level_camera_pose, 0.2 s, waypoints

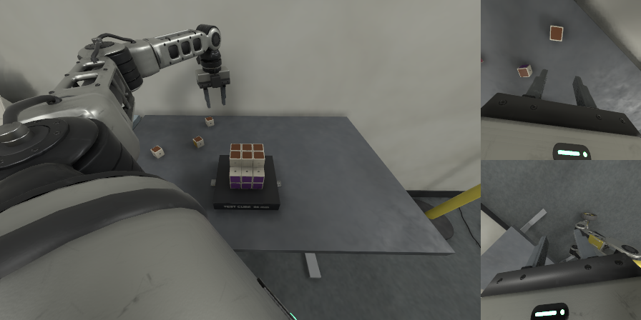R 441 237 -103, 0 100 0, -43 0 -90, 51. L -96 311 600, 0 100 0, 93 0 37, 50. Base. Head 46 47. Camera 1248, 0 73 68, 100 0 0
R610559224500600500457500410051 L476578400500600500593500537050 B500500500 E500500

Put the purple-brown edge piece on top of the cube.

L471586408500600501577499563050
